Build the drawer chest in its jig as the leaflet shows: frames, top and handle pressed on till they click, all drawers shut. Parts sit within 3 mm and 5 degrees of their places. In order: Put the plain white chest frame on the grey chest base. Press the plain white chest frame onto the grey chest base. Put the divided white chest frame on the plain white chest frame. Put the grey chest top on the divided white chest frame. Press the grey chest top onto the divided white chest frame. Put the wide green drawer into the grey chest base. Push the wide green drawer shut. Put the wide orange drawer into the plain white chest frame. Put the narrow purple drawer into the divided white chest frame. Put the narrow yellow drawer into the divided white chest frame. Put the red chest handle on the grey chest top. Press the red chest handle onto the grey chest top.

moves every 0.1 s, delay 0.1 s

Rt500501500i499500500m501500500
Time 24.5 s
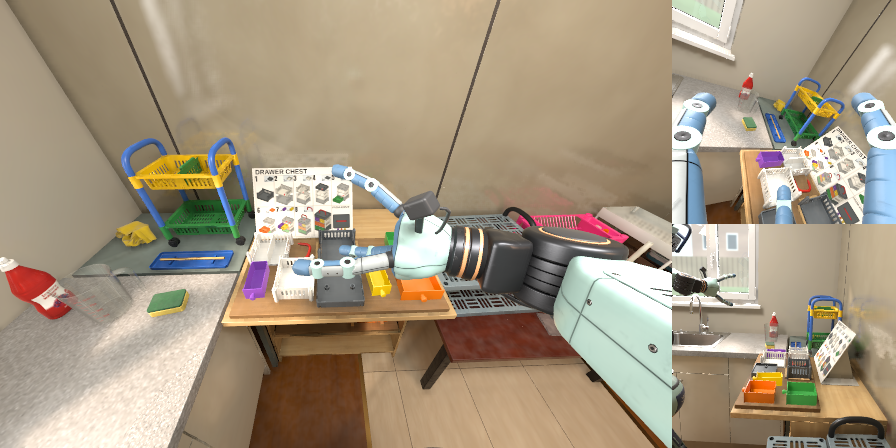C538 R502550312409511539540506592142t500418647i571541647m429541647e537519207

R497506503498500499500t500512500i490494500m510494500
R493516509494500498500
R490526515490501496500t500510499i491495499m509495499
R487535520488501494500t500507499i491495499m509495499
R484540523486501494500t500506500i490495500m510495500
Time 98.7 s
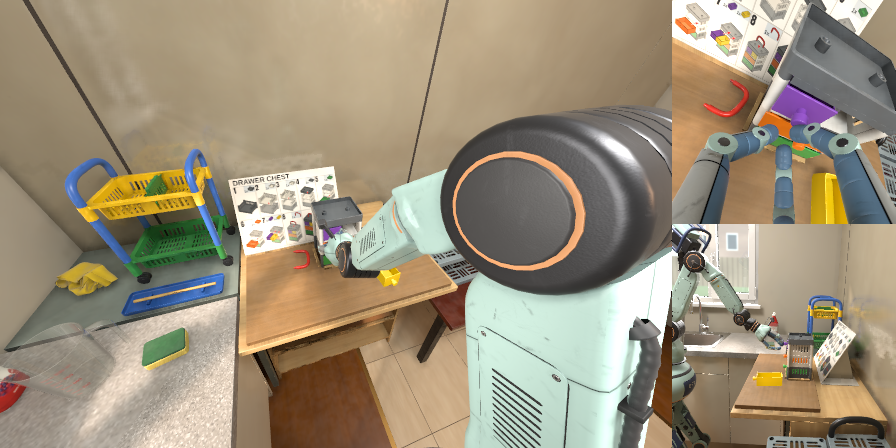C538 R501621380478556580597501526015t500485647i513508646m487507647e538518281

hold
R506502493t500496500i504502500m497502500
R515504488
R528508491500498500500i503501500
R539512499500497500500
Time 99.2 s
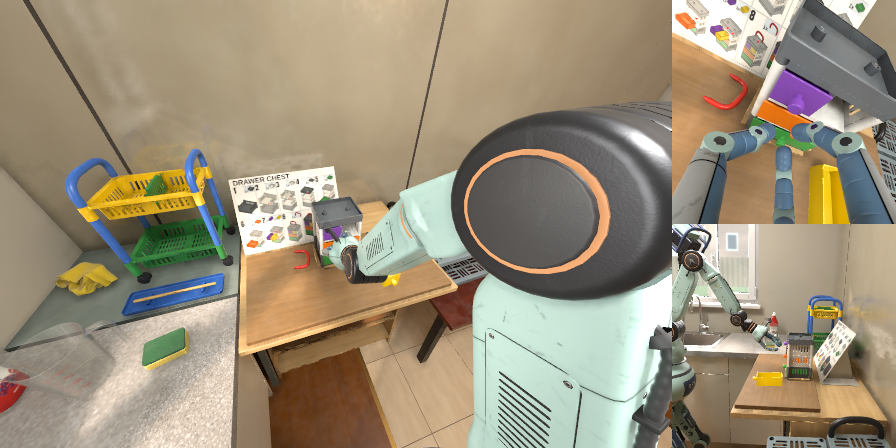C538 R510624377476556579596501528022t500481647i516509646m484509647e540517280

R546515503500497499500
R547516503500496499500
R546515502500496499500
R546515503500497499500
R545515503500497499500
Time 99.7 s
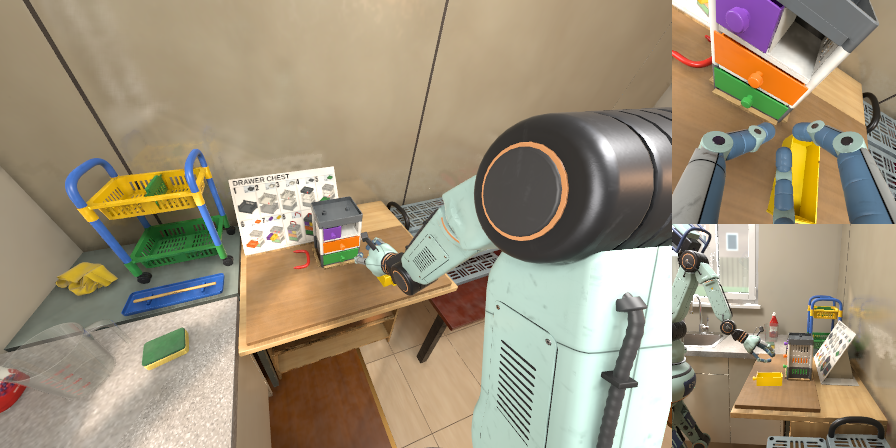C538 R535632378472556578594500534022t500481647i516509646m484509647e548519287

R545515503499497499500
R539512502499497499500
R532510501500497499500
R524508501
R517505502500499500500
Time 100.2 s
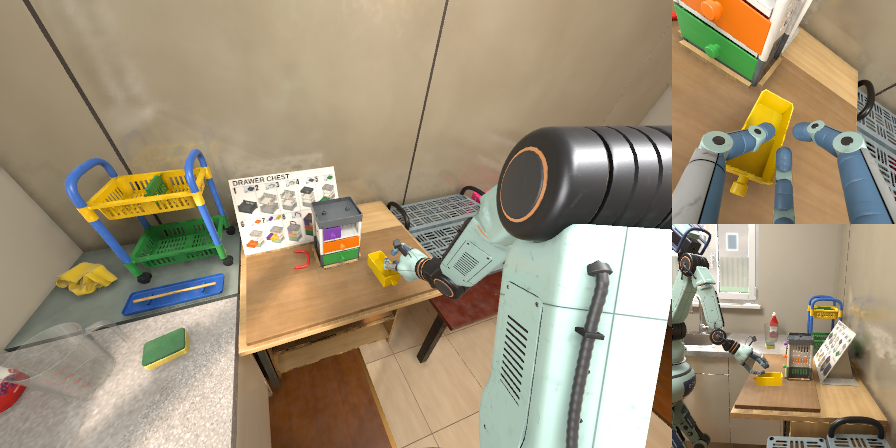C538 R553638379468557576592500539022t500481647i516509646m484509647e558524295

R509502501
hold
hold
hold
R499507500
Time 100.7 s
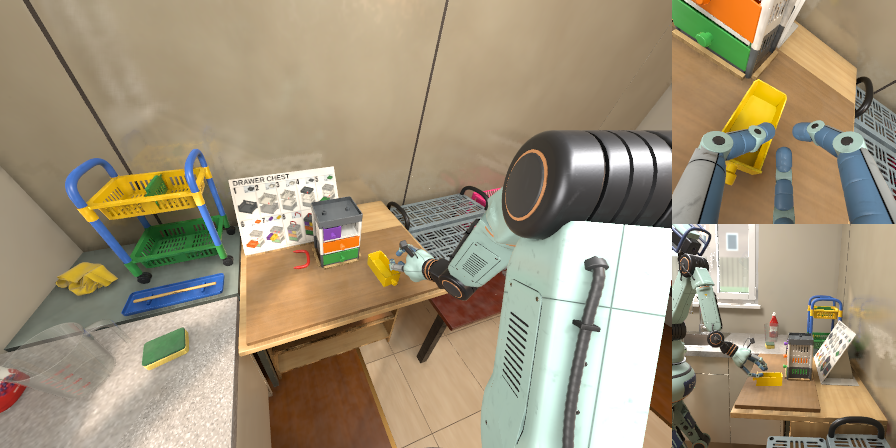C538 R554638379468557576592500539022t500481647i516509646m484509647e560524296

R498515500
R499518500
R500518500
R500516500500500499500
R500512500
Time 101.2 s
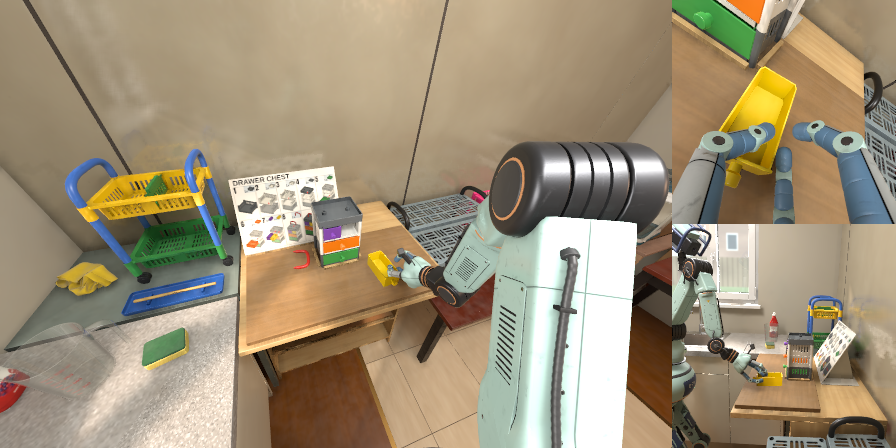C538 R554648379468557575592499539022t500481647i516509646m484509647e561530303

R500506500
hold
hold
Rt500506500i496498500m505497500
hold
Rt500506500i496498500m505497500
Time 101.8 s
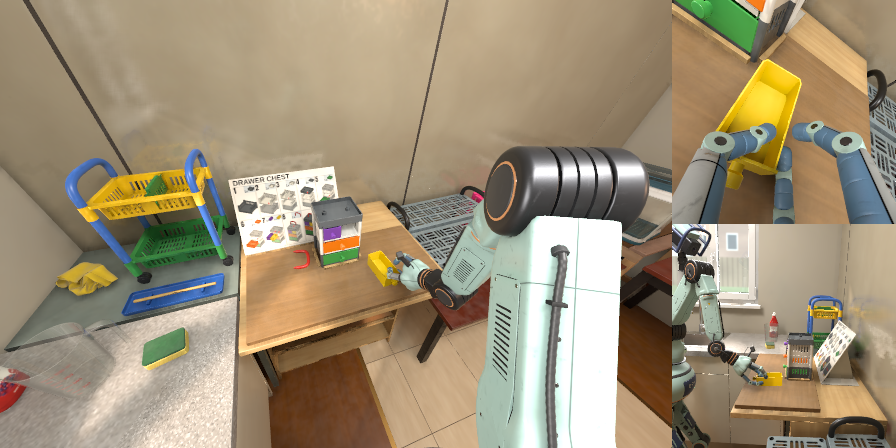C538 R554649379468558575592499539014t500486647i514508647m487507647e562531304

Rt500506500i496498500m505497500
Rt500506500i496498500m505497500
Ri496498500m505497499
Rt500500499i496497500m506496499
Rt500509495i491494495m511493494
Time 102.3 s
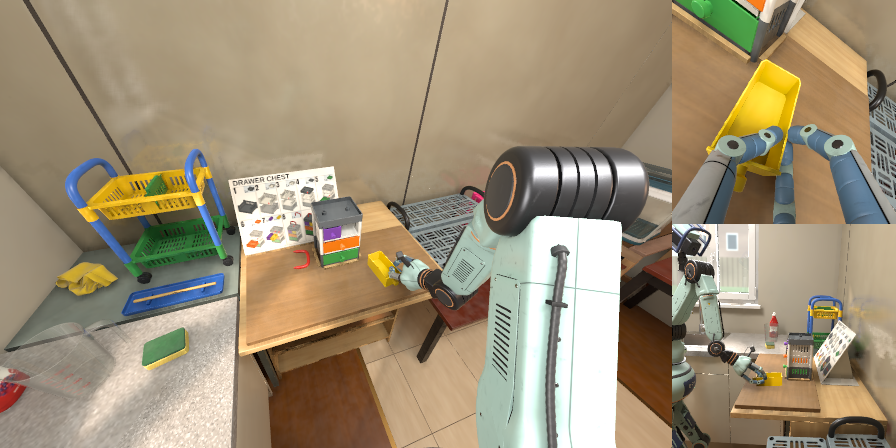C538 R554649379468558575592499539004t500489648i509506647m493505648e562531304

Rt500524485i475485480m526483478
Rt500536473i465479462m536477460
R500498500t500537469i464477457m537476455
R500489500t500536470i464478458m536476456
R500480500t500535471m537476455
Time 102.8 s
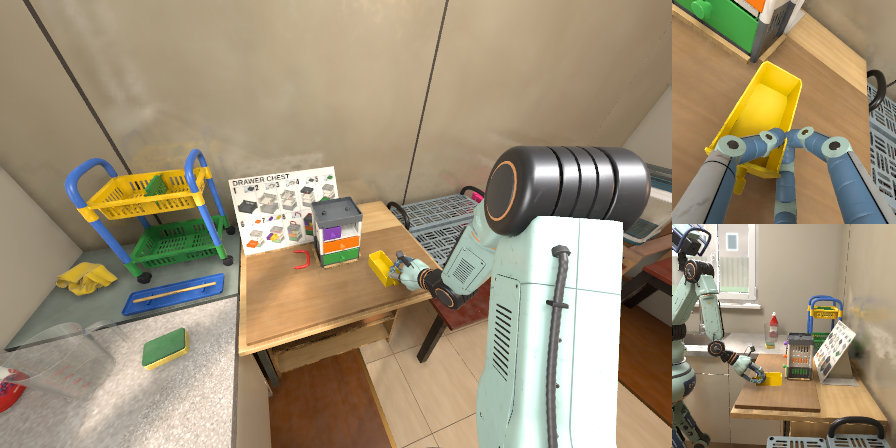C538 R554647379468558575592499539000t500493646i506505645m496505645e561529302

R500478499
R500482499
R500490500
hold
R500500501
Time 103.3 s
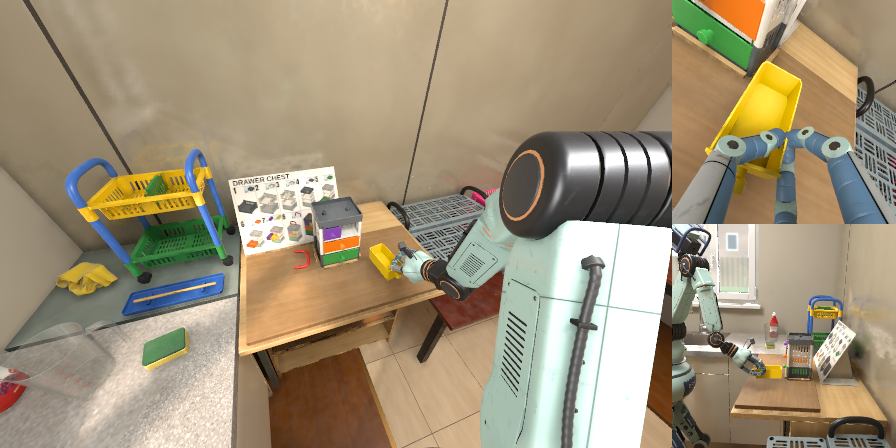C538 R554639379468558575592499539000t500493646i506505645m496505645e560525296

hold
R498498499
R492491497500501501500
R485483494500502501500
R476475491500503501500
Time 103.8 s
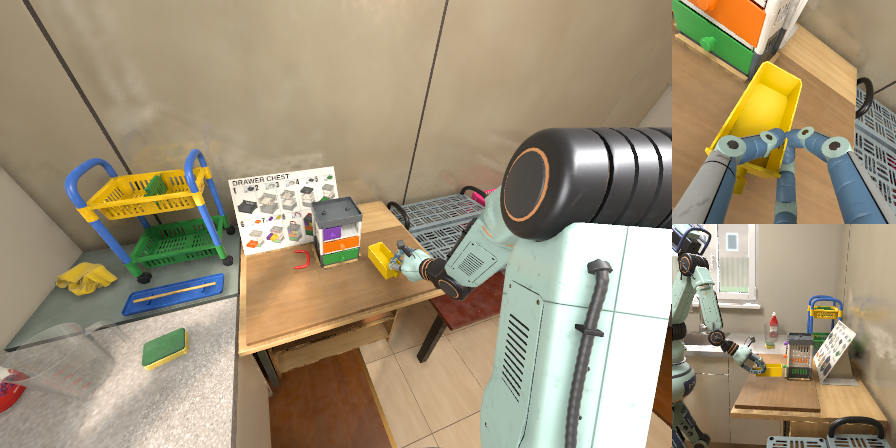C538 R549634377469557576593500537000t500493646i506505645m496505645e557522292

R470468489499504501500
R468466488499505501500
R469466488500505502500
R471468490500504502500
R475475493499503501500
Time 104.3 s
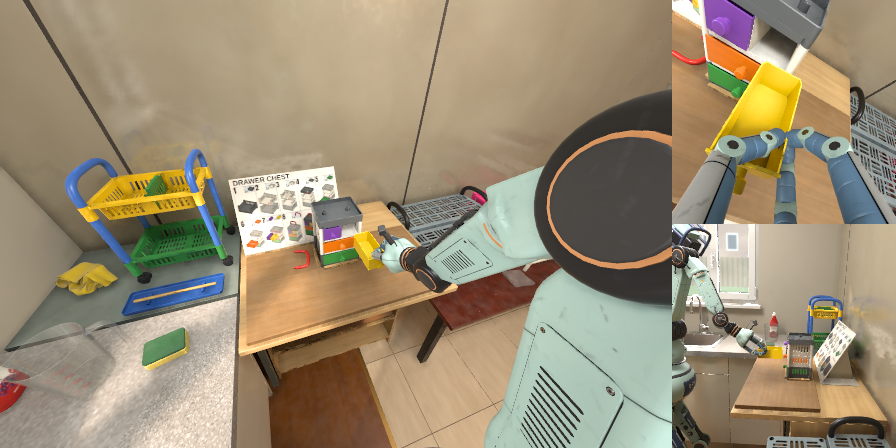C538 R534618372474557578595502530000t500493646i506505645m496505645e549513270

R481488500499502501500
R488499506
R494502506
hold
hold
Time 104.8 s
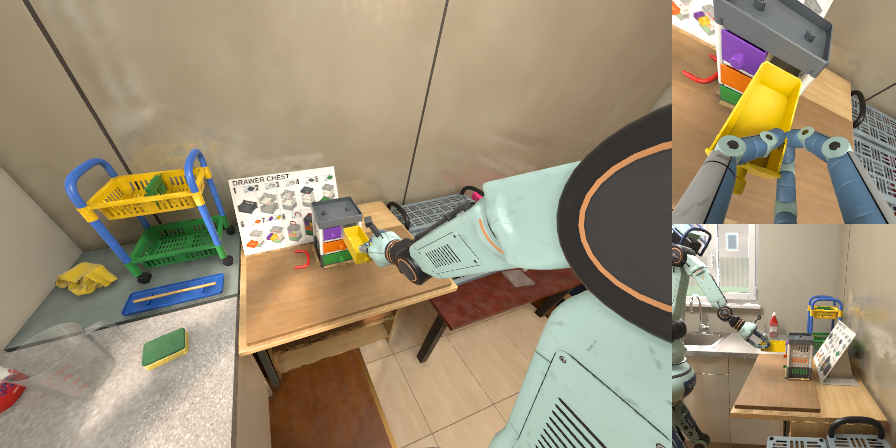C538 R528615373475558578596503528000t500493646i506505645m496505645e548512267

hold
R500501505501501500500
R499501510501502500500
R497500512
R496500512
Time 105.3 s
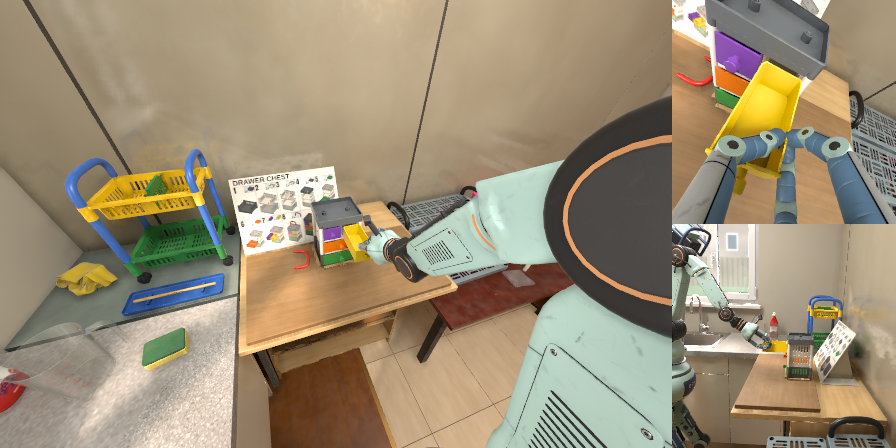C538 R528615376477557579596503526000t500493646i506505645m496505645e547513270

R495500517
R493500523
R492500526
R492500527
R493500522
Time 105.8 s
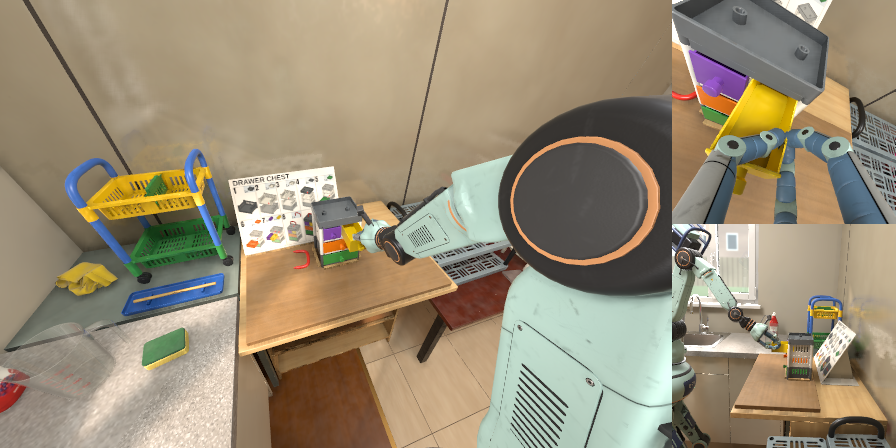C538 R523615390477557579596503526000t500493646i506505645m496505645e546516279

R494500516
R497500508
hold
hold
hold
R500501500t500519488i478486482m522485481
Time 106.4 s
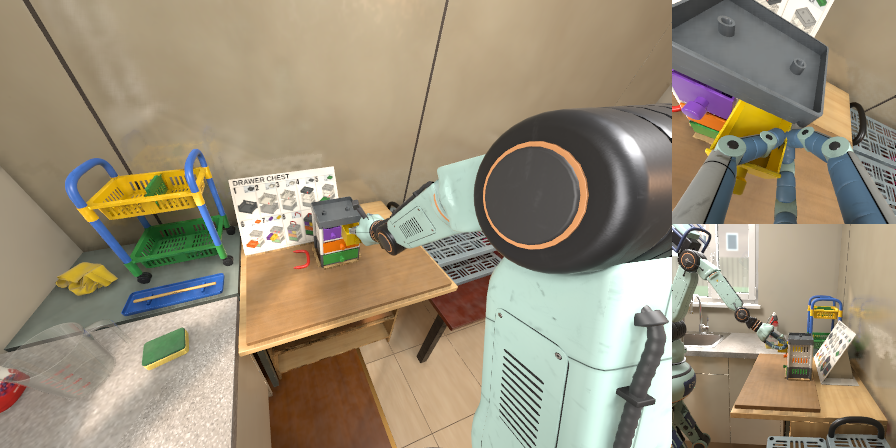C538 R522615393477557579596503526000t500493646i506505645m496505645e545518283

Rt500499500i499500500m501500500
Rt500498500i502501500m498501500
Rt500497500i503502500m497502500
Rt500496500i503501500m494502500
R500499500t500495500i503501501m494501500
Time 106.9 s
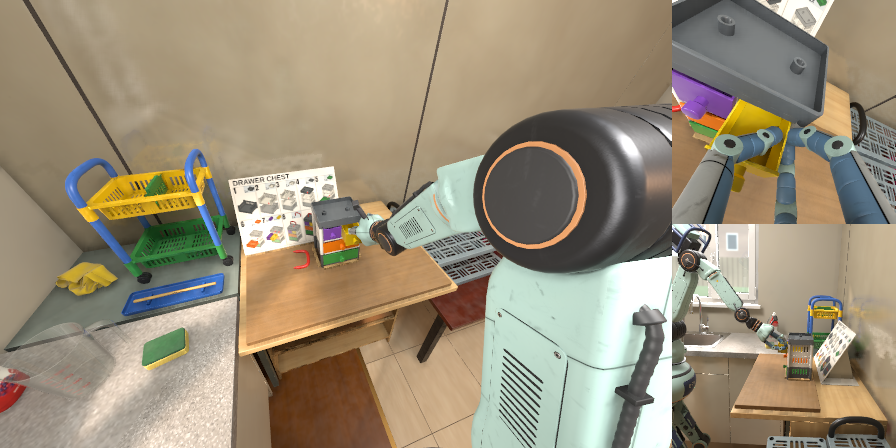C538 R522616393477557579596503526006t500489646i509507645m493507646e545518283

R501490499i503501501
R501479497t500499500i503500501m497500500
R501469488
R501467479
R500481471
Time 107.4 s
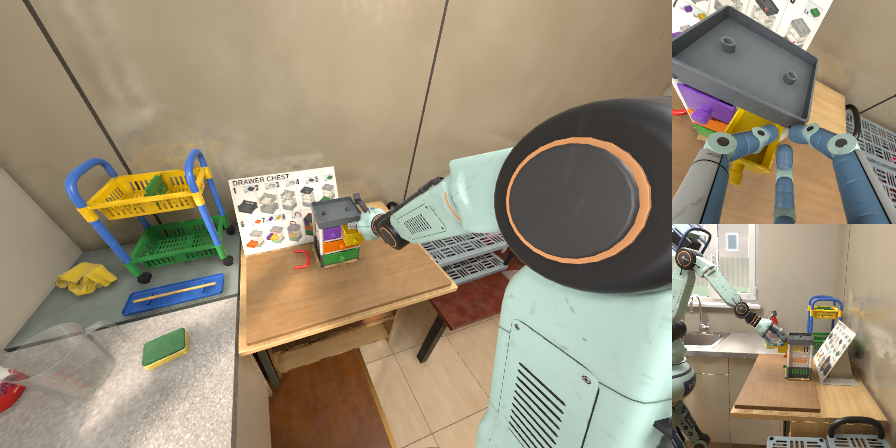C538 R523606389477557579596503526014t500485646i512507646m487508646e547513271

R497502468
R495522471
R495534476
R496535480
R497530484
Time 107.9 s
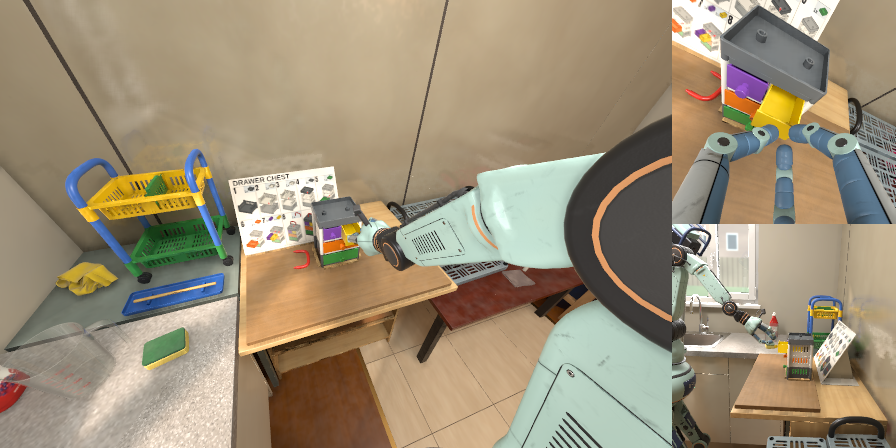C538 R521613374477557579596503526014t500485646i513507646m487508646e546512268

R497521493
R497515499
R498508501
hold
R500500500
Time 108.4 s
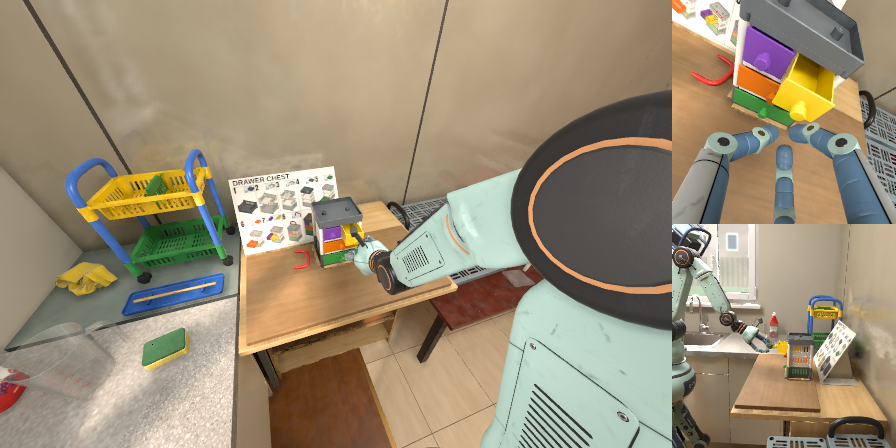C538 R520621371477557579596503526014t500485646i513507646m487508646e545514273

hold
R499500502
R497500509
R495500516
R493500522
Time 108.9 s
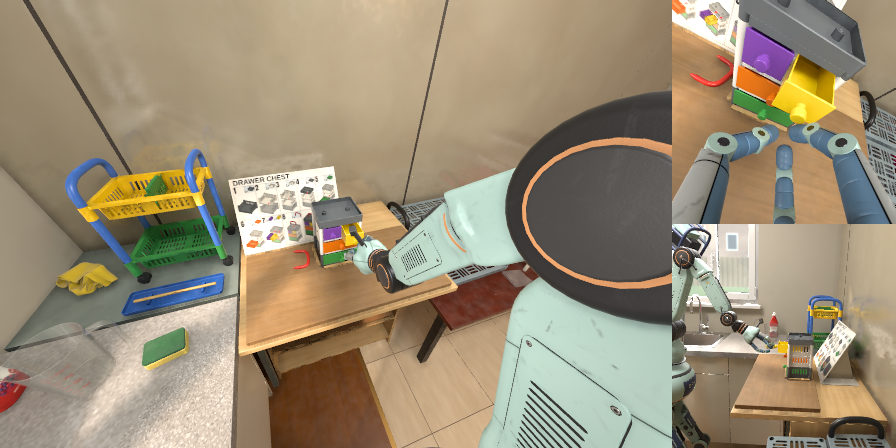C538 R519621374477557579596503526014t500485646i513507646m487508646e544515276

R492500525
R493500521
R495500515
R498500507
hold
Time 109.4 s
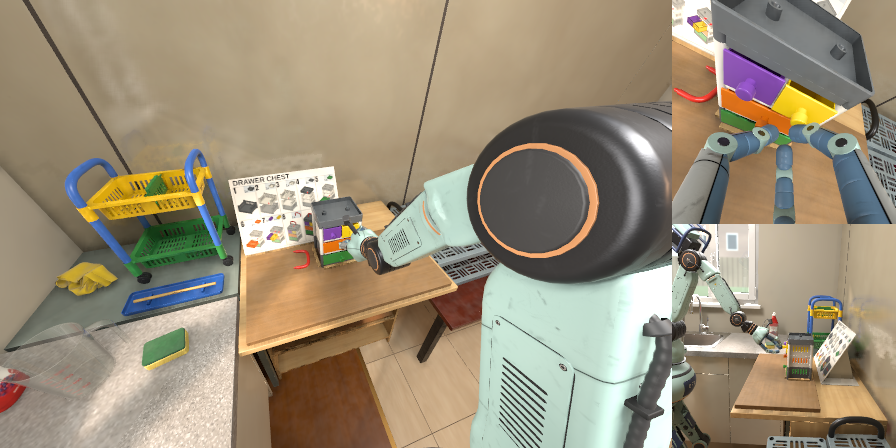C538 R516622384477557579596503526014t500485646i513507646m487508646e543517282

R500499500
hold
R500500499t500494500i506504500m494503500
R499500491498500499500t500490500i509505500m491505500
R497499484495498497500
R490499483491496495500
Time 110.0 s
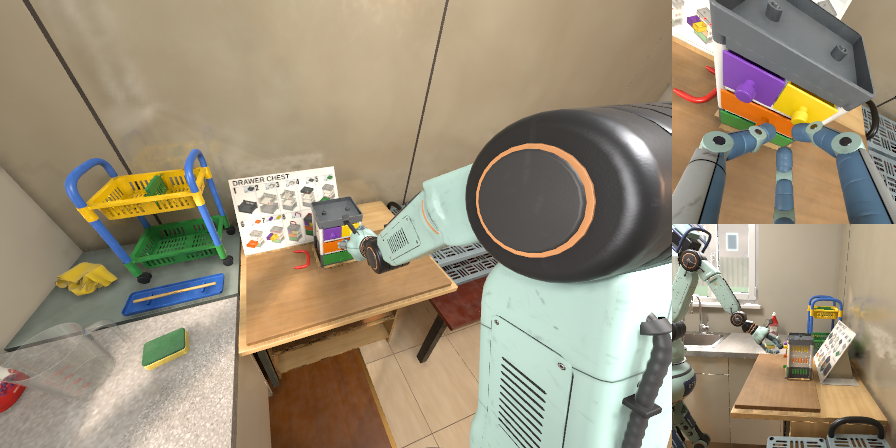C538 R515621382477559577596502527028t500478646i518511646m481511646e543516279

R483499487488495493500
R478499489486494492500
R476499489485493492500
R477499489485493492500
R476499488485493491500
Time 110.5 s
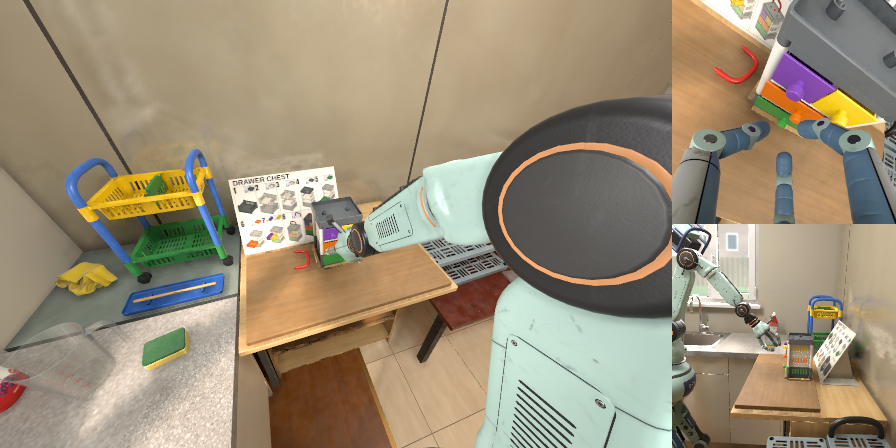C538 R504621374480580556592496539034t500475646i521512646m478513646e541515276

R475499488485493492500
R476500490485493493500
R476504493485493492500
R474509498485493492500
R471518507485493492500
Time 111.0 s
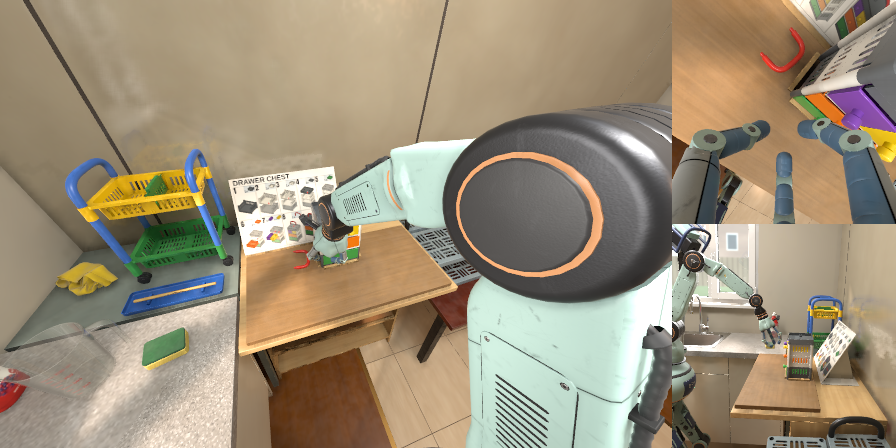C538 R491623368488595529585495552034t500475646i522512646m478513646e534520284

R469526516485494493500
R471532523488495494500
R474535527490495495500
R477533526492496496500
R480529523494497497500
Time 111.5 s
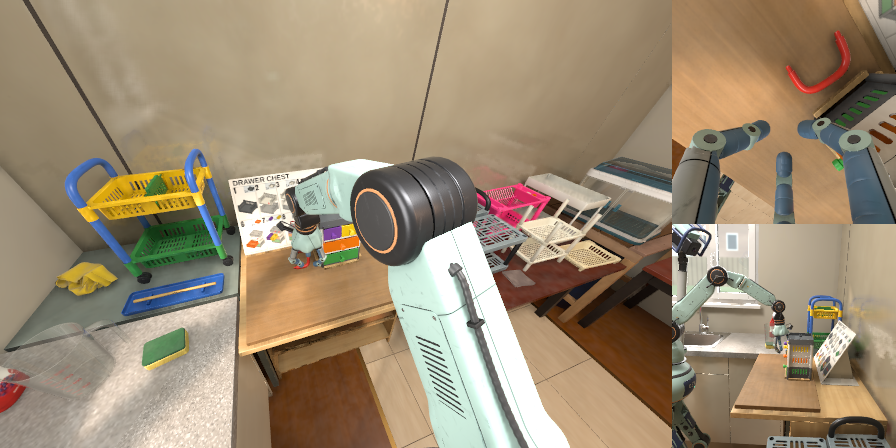C538 R476640379498600506579498561034t500475646i522512646m478513646e518542308

R485520517496498498500
R490514512497498498500
R495508506
hold
hold
